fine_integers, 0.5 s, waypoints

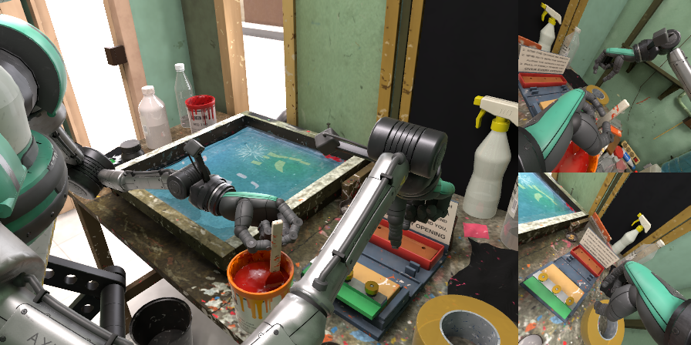R 599 -164 196, -1 1 -100, 78 62 0, 18, tips 15 23 124, 15 70 126, 6 43 74, -10 40 66, -22 39 59. L 417 -118 179, -2 -95 -31, -100 4 -4, 4, tips 18 -33 107, 18 -60 108, 7 -45 62, -10 -43 56, -22 -42 51. Base. Camera 277 -567 597, 22 83 -51, 95 -30 -7
59926,-16448,19601,-13640,-28202,-78,1831,1517,2327,12430,1529,7010,12572,614,4306,7362,-984,4026,6588,-2153,3886,5941,41734,-11754,17859,13893,-14841,10599,430,1850,-3309,10693,1807,-5955,10819,672,-4523,6235,-1005,-4331,5581,-2172,-4173,5105,0,0,0

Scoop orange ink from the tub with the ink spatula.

59908,-16440,19613,-13641,-28202,-75,1834,1504,2338,12430,1518,6984,12571,575,4342,7398,-987,4017,6584,-2098,3890,5913,40017,-9255,17814,13898,-14846,10604,0,1894,-4531,10076,2001,-4762,10120,674,-4444,6295,-1017,-4349,5554,-2189,-4164,5143,-9,12,-2
